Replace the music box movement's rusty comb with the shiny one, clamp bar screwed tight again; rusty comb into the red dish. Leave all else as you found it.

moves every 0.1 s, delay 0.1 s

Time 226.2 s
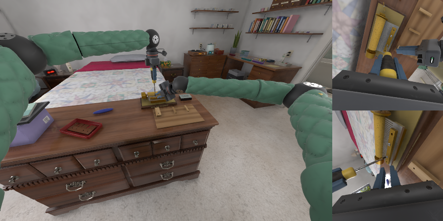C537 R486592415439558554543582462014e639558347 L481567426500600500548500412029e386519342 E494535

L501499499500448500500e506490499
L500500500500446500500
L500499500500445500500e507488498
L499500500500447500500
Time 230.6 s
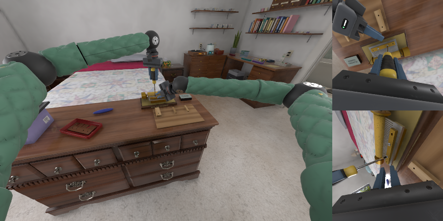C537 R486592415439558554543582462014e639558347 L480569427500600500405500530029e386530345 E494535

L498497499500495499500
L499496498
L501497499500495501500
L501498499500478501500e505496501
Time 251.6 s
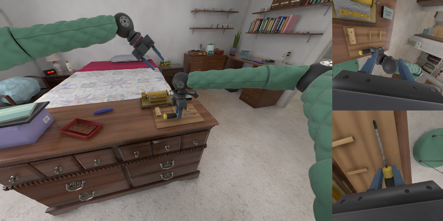C537 R519611381500600500522500402026e638538346 L491540404567574506574433508058e356521324 E494535

R500513499
R500507499
hold
hold
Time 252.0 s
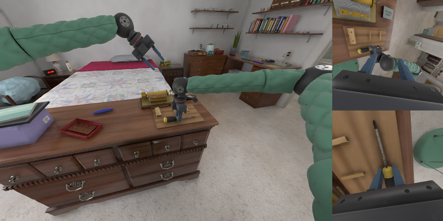C537 R519616381500600500522500402026e638541346 L491540404567574506574433508058e356521324 E494535

R500500499501500500526
hold
hold
hold
hold
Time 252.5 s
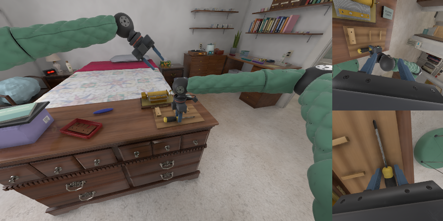C537 R519616381500600501522501402047e639541346 L491540404567574506574433508058e356521324 E494535

hold
R500498499
R500488499
R500475499e499487498
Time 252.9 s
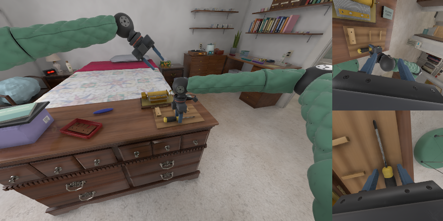C537 R519615381500600500522500402052e639541346 L491540404567574506574433508058e356521324 E494535

R499462499e499481497
R499456499e498481497
R500453499e499481496
R500454499e499482496
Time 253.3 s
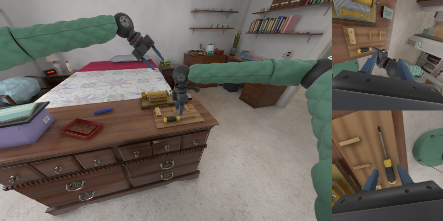C537 R519598381500600501522501402052e639534344 L491540404567574506574433508058e356521324 E494535

R500462499e498485497
R500473499e496489499
R500486499
hold
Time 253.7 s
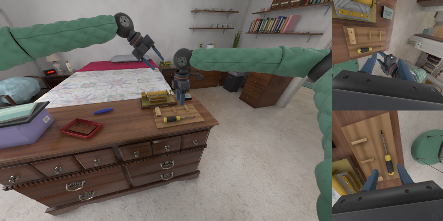C537 R519583381500600501522501402052e639527342 L491540404567574506574433508058e356521324 E494535

hold
hold
R500500499
hold
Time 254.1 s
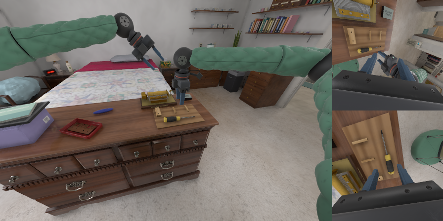C537 R519583381500600501522501402052e639526342 L491540404567574506574433508058e356521324 E494535

hold
hold
hold
hold
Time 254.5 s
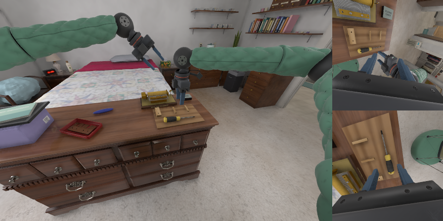C537 R519583381500600501522501402052e639526342 L491540404567574506574433508058e356521324 E494535

done
